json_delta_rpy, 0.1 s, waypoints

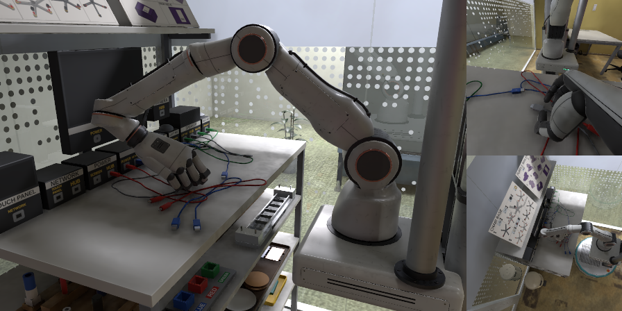R 535 -5 14, -9 -52 -85, -99 16 1, 12, tips 25 43 154, 25 91 156, 9 62 104, -14 57 93, -30 56 83. Base. Camera 2 884 415, 39 -87 -30, -91 -41 -1

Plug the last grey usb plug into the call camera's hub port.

{"arm": {"position": {"x": -0.7, "y": -0.7, "z": -15.1}, "rotation": {"roll": 1.1, "pitch": -0.2, "yaw": -1.1}, "grip": 0.07, "thumb": {"thumb_x": 0.0, "thumb_y": 0.0, "thumb_z": 1.0}, "index": {"index_x": 0.0, "index_y": 0.0, "index_z": 1.0}, "middle": {"middle_x": 0.0, "middle_y": 0.0, "middle_z": 1.0}, "ring": {"ring_x": 0.0, "ring_y": 0.0, "ring_z": 1.0}, "little": {"little_x": 0.0, "little_y": 0.0, "little_z": 1.0}}, "base": {"forward": 0.6, "left": 0.0, "turn_left": 0.0}}
